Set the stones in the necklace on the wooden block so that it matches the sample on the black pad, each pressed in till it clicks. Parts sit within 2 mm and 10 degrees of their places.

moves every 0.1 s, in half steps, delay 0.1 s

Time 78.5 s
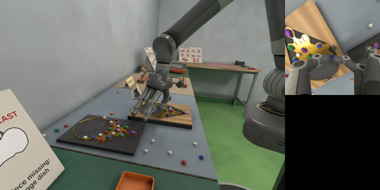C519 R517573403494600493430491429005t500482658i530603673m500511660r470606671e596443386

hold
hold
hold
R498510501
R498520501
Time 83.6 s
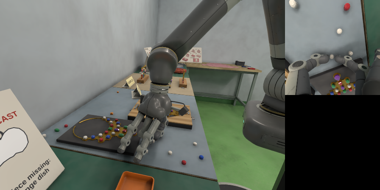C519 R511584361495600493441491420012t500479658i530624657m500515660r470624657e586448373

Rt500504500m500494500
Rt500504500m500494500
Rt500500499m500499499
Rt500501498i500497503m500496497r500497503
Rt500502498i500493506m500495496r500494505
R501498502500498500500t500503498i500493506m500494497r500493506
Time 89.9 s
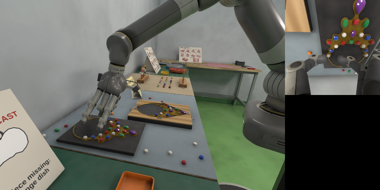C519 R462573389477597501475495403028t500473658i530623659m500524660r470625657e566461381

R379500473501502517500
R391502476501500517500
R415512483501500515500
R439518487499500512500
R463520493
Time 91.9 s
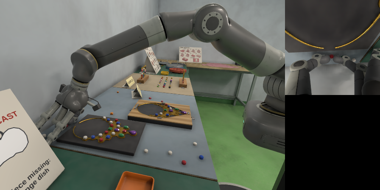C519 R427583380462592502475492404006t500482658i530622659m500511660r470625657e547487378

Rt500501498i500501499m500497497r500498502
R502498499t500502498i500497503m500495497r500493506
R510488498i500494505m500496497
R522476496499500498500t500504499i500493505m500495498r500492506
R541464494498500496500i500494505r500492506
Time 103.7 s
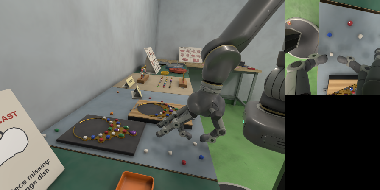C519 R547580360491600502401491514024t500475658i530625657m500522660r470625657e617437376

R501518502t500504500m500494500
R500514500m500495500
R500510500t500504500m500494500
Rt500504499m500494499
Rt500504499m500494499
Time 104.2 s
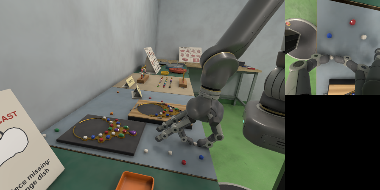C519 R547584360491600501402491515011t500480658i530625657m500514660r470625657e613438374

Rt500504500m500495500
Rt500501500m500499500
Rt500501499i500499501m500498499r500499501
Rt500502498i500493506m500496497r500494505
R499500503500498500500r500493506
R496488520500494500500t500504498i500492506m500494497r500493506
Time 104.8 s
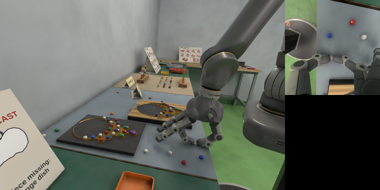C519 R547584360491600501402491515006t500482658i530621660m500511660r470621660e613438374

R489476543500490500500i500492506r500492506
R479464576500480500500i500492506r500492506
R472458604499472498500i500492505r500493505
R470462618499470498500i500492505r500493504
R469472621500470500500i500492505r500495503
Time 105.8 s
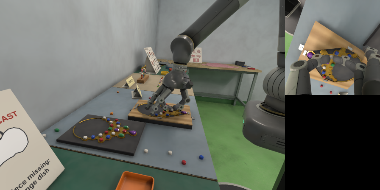C519 R534573407492600496404491472005t500482658i530600673m500511660r470603673e609438384

R499504507
Rr500496502
hold
hold
R499512498e488502493
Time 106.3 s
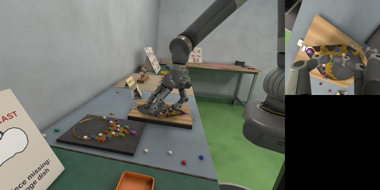C519 R533574409492600497405491471005t500482658i530600673m500511660r470601673e608439384

R499522498
R499522498
R501514502
R501510502
R500508500
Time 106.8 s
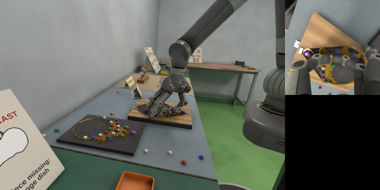C519 R533578409492600497405491471005t500482658i530600673m500511660r470600674e604440383

hold
hold
Rt500502499m500497499
R500500500t500499500m500499500
Rt500498500m500502500
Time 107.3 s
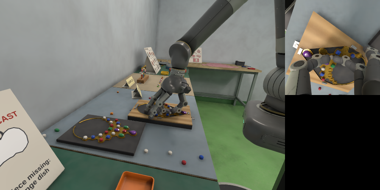C519 R533578409491600497405491471006t500482658i530600673m500511660r470600674e603440384

R500498500t500497500m500503500
R497494499501500497500t500496500m500504500
R493490499502500495500t500498500m500503500
R485490496504500489500t500501500i500508496m500504500r500508496
R482492495505500487500i500516491r500515491
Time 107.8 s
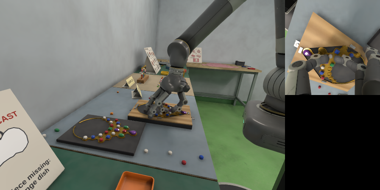C519 R532577409494600498405494471013t500478658i530600673m500514660r470600674e603440383

R485504496i500518488r500516490
R493516499500500496500i500514490r500514490
R498520501i500509493r500510492
R497524499
R497522499
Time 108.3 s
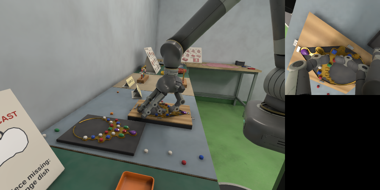C519 R530578408501600500404501471013t500480656i530622659m500517660r470621660e597442382

R497522499t500500503i500501499
Rt500500504
Rt500500505m500501502
R497520499t500494505m500508502r500501499
R497510499t500491506i500501499m500510502
R496500497t500490506m500512502r500501499
R497484499t500489506m500511502r500501499
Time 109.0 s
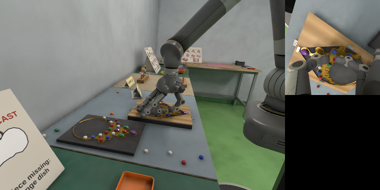C519 R530578408500600500404500471018t500479656i530624658m500520659r470624658e598442382

R501474497t500490504m500509502
R501478484501510502500t500497500m500500501
R501488464501522502500t500502498m500496500
R501496436499538503500t500504497m500495499
R502498411499554503500
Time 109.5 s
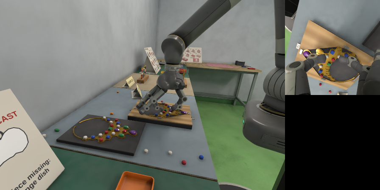C519 R530573402499600500402499483032t500471659i530624657m500527661r470624657e603440380

R503498399500560504500
R501500400502560504500
R502500402499558503500
R502500402499558503500
R502500402502558504500
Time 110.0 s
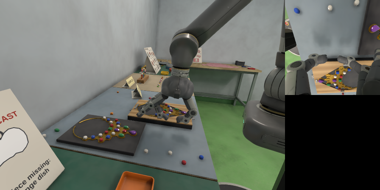C519 R531573375496600502408496538028t500473658i530624657m500525660r470624657e608439373

R502500402502558504500
R502502402501558502500
R501502400501560502500e493510452
R500510407502556504500
R502520415502548504500
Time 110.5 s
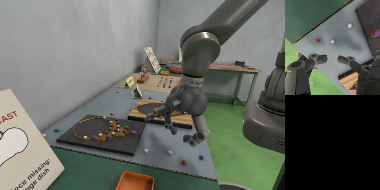C519 R532573348496600507443492582028t500473658i530624657m500525660r470624657e607441362

R500524445501534502500
R501522473500516500500
R501514493498506501500
hold
R500500500
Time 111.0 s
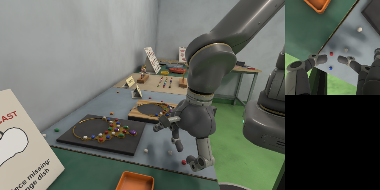C519 R532579337497600509463491592028t500473658i530624657m500525660r470624657e604444355

hold
Rt500499500m500498500
R501506502499502498500t500502500m500495500
R502516504499508498500t500503500m500495500
R499520503500508500500t500504500m500495500
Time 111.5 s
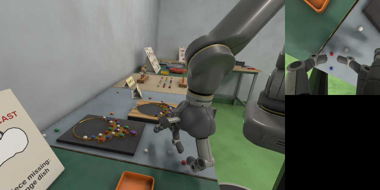C519 R532579337497600508464492593025t500473658i530624657m500522660r470624657e604444355

R501520502t500504500m500495500
R500516500t500504500m500495500
R500510500t500504500m500495500
R500506500t500504500m500495500
Rt500504500m500495500
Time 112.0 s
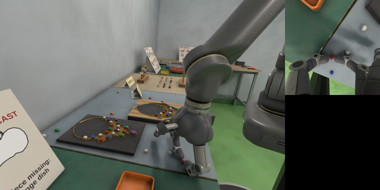C519 R532584338497600508466491594012t500479658i530624657m500515660r470624657e601445353

Rt500504500m500495500
Rt500505500m500495500
Rt500501499m500499499
Rt500502498i500496503m500496497r500496504
Rt500502497i500493506m500495496r500493506
R500492513500498500500t500504498i500492506m500494497r500493506
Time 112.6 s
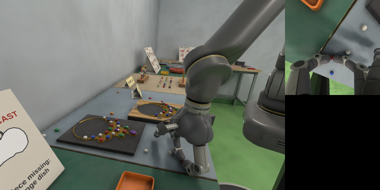C519 R532584338497600508466491594006t500482658i530621660m500511660r470622660e601445353

R498480529500494500500i500492506r500492506
R494466562498486501500i500492506r500492506
R490458595500480500500i500492505r500492506
R488460616500476500500i500492505r500492505
R488470625500472500500i500492505r500494504
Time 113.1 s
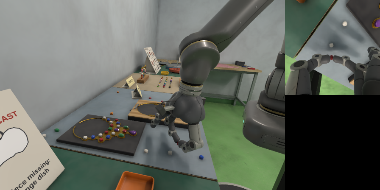C519 R530576354496600507455492589006t500482658i530610668m500511660r470611668e605442362

R487482628502472499500
R485492629502472499500i500494504r500495502
R487498623502472499500r500497501
R489500618502474499500r500497501
R491502593502480499500r500497502
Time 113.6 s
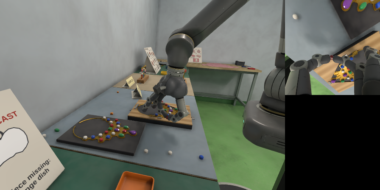C519 R526573392495600506431492572006t500482658i530601674m500511660r470603672e604440375

R492502559500488500500
R496502529501494502500
R499504512503498501500
R501504502
hold
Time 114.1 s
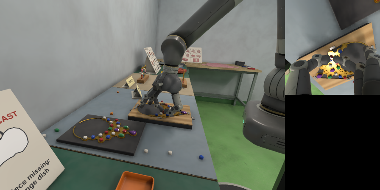C519 R524574401494600506426492567006t500482658i530601674m500511660r470600674e601441377

hold
R501510497
R500520496501500502500
R501520497
R502514499
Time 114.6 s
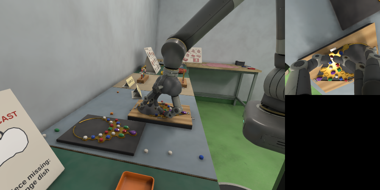C519 R524577400494600506426491567006t500482658i530601674m500511660r470600674e600441376

R500512500
R500508500
R500504500
hold
hold
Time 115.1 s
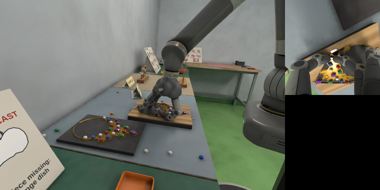C519 R525578400493600506427491567005t500482658i530601674m500511660r470600674e598442376

R500502500t500501499m500497499
Rt500500499m500499500
R500500500t500498500m500502500
R500498500t500497500m500503500
R499494503497500499500t500496500m500504500
R496488506496500497500t500499500i500507496m500505500r500507496
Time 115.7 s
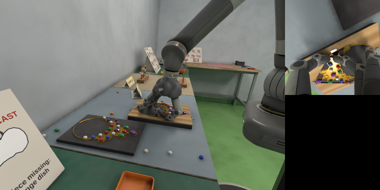C519 R524578400493600506427491567009t500480658i530601674m500513660r470600674e599442376

R490488511494500492500i500515490r500515490e481506498
R486494513490500489500i500516489r500516490
R489502510t500501500i500515489r500516489
R496508506496500497500i500510492r500511492
R499512503i500507494r500506494
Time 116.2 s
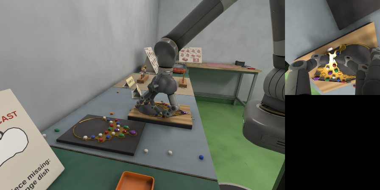C519 R522577403500600500426499568014t500480658i530618662m500517660r470619662e593444377

R498518501i500504497r500503497
R499518503r500503497
Rr500503497
Rt500501503
hold
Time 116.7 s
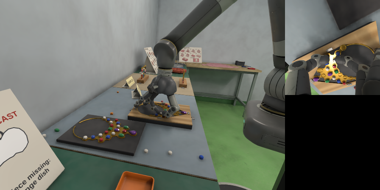C519 R522578403500600499426500568013t500480656i530624658m500517659r470619662e592444377

R498512501t500495503m500507502r500503497
R498504501t500492504m500510502r500503497
R498494501t500491504i500501499m500511502r500503497
R498482496502502499500t500491504m500509502r500507494
R497474488502506499500t500493502m500503500
R488480466501520502500t500499499m500498500r500508493
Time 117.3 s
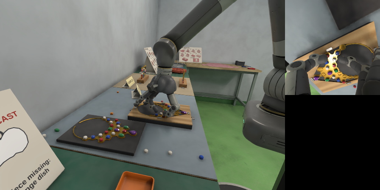C519 R522576402500600500427500568030t500473660i530624657m500527661r470618663e594444377

R481490441502536504500t500502498m500497499r500503497
R473498415504550503500
R466500401505560502500t500502499
R463500394505566502500m500499500
R463500389503566501500
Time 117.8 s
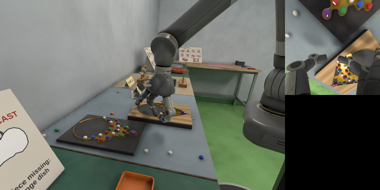C519 R516573384499600503458496590029t500473658i530625657m500525660r470624657e595444369

R463500389503566501500e480528425
R464504391504566500500e478534420
R468512404504556500500
R474522426503544501500
R484524457503528501500
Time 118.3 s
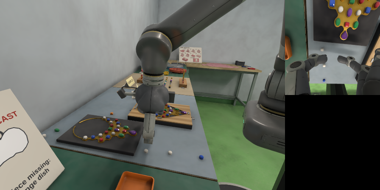C519 R507574355502600508518492598028t500473658i530625657m500524660r470625657e589452349

R493522481500512500500
R497512495498504501500
hold
hold
R501500502
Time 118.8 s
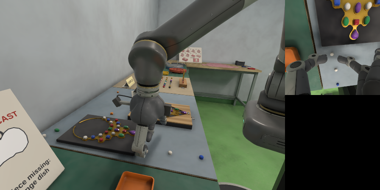C519 R505578348503600509531491594028t500473658i530625657m500524660r470625657e586456343

hold
hold
R503510501500512500500t500504500m500495500
R504520503500522500500
R502524504500516500500t500504500m500495500
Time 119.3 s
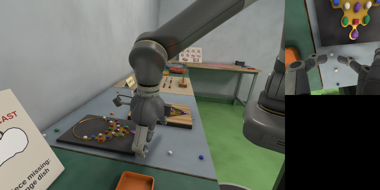C519 R505579348503600508535491593026t500474658i530625657m500524660r470625657e586457343

R501520502t500504500m500495500
R500514500m500495500
R500508500t500504500m500495500
Rt500504500m500495500
Rt500504500m500495500
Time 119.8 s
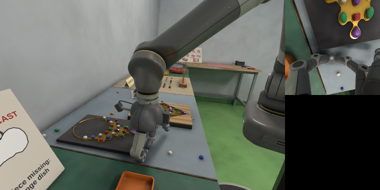C519 R505584349504600508541491591012t500479658i530625657m500515660r470625657e584459341

Rt500504500m500495500
Rt500505499m500495500
Rt500501499i500499501m500498499r500499501
R500502500t500502497i500494505m500495496r500494505
R502500504i500493506r500493506
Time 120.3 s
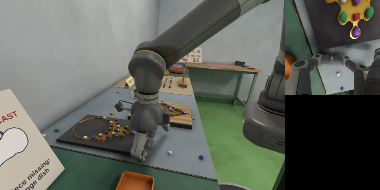C519 R505584349504600508541491591006t500482659i530624657m500512661r470624657e584459341

R503490521500496500500t500504498i500493506m500494497r500492506
R506476546500494500500i500492506r500492506
R511464583500490500500i500492506r500492506
R516458614500486500500i500492506r500492505
R519462630499484498500i500492505r500492505
